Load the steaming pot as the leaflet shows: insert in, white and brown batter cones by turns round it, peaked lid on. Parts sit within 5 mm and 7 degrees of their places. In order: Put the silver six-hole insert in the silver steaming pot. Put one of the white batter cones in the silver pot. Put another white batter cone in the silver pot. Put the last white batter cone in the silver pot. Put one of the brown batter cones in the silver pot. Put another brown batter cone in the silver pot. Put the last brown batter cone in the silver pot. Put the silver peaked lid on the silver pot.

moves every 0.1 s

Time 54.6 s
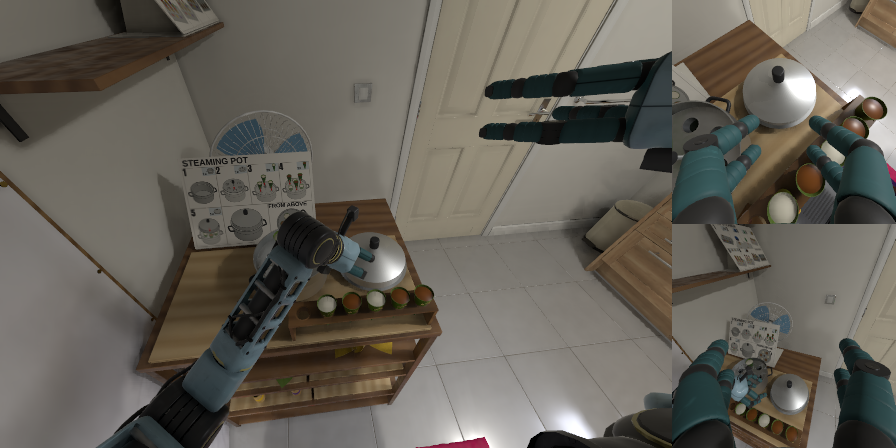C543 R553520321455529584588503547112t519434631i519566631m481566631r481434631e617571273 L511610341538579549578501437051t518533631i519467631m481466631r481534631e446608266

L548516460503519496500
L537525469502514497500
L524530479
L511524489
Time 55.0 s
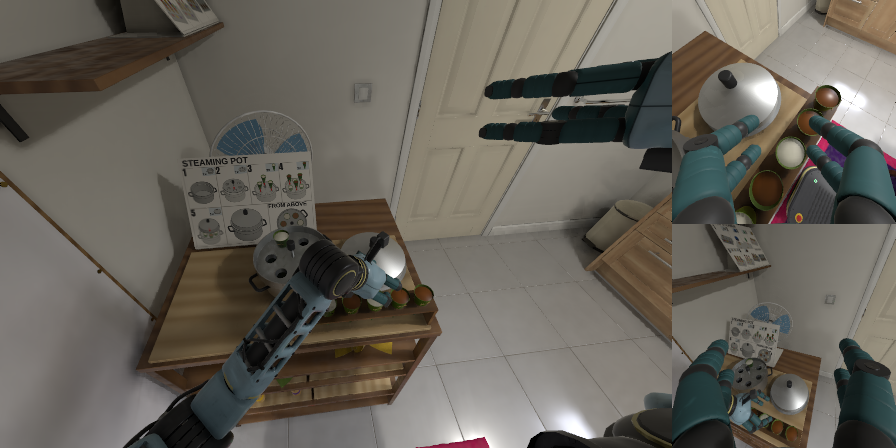C542 R553520321455529584588503547112t519434631i519566631m481566631r481434631e616571273 L524617330548576543566501425051t518533631i519467631m481466631r481534631e448612260

hold
L500506497500501499500
hold
hold
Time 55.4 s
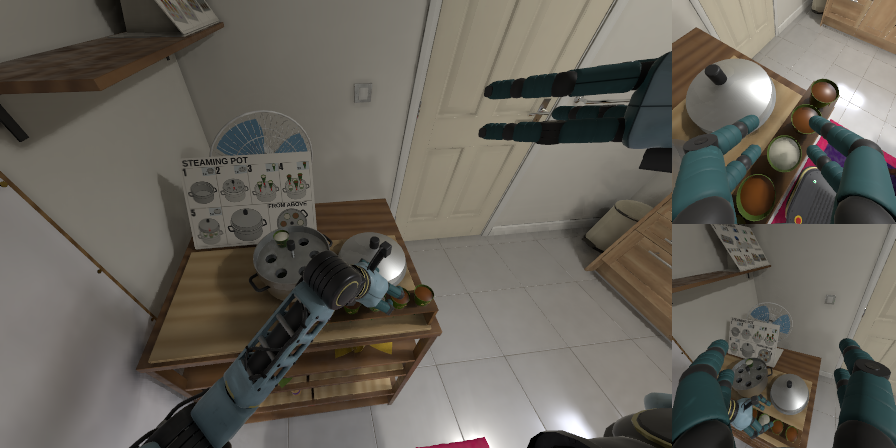C543 R553520321455529584588503547112t519434631i519566631m481566631r481434631e617571273 L525620329550576542565500424051t518533631i519467631m481466631r481534631e448613258

hold
L499507499
L499514498
L499518498
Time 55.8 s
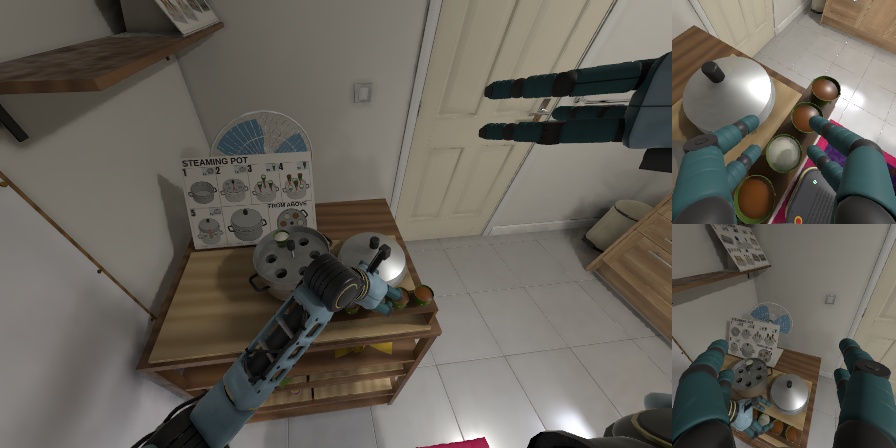C543 R553520321455529584588503547112t519434631i519566631m481566631r481434631e617571273 L525623329550576542565500424051t518533631i519467631m481466631r481534631e448613258

L499517498t500495500i500505500m500505500r500495500
L499513498
L499508499i500505500r500495500
Lt500499500i500502500r500498500
